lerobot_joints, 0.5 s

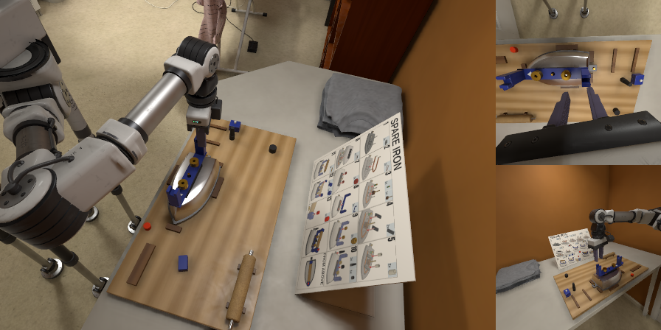R joints 51 102 -73 128 -70 96 -112, 584 92 188, 0 0 -100, -20 98 0, 33. Torso joints 601. Base. Camera 786 -374 752, -10 59 -80, 96 27 7
{"j1.pos": 51.1, "j2.pos": 101.6, "j3.pos": -73.3, "j4.pos": 127.8, "j5.pos": -70.4, "j6.pos": 96.0, "j7.pos": -111.9, "grip.pos": 30, "t1.pos": 601.1, "forward.pos": 0.0, "left.pos": 0.0, "turn_left.pos": 0.0}

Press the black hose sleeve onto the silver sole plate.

{"j1.pos": 30.5, "j2.pos": 102.4, "j3.pos": -81.3, "j4.pos": 117.3, "j5.pos": -74.8, "j6.pos": 91.6, "j7.pos": -105.9, "grip.pos": 22, "t1.pos": 601.1, "forward.pos": 0.0, "left.pos": 0.0, "turn_left.pos": 0.0}
